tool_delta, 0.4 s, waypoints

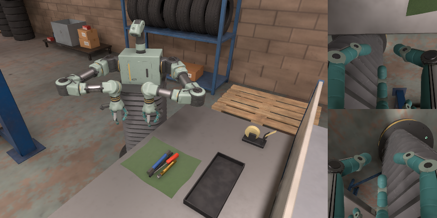R -304 793 1114, 0 100 0, 13 0 99, 43, tips 0 -30 147, 26 15 147, -26 15 147. L -97 794 1086, 0 100 0, -13 0 -99, 43, tips 0 30 147, 26 -15 146, -25 -15 146. Base. Camera 854, -1 54 84, 100 1 0

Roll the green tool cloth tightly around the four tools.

R501499500500500500501t500500500i500501500m500501500 L499501500500500499499t500499500i500500500m500500500 B528456570
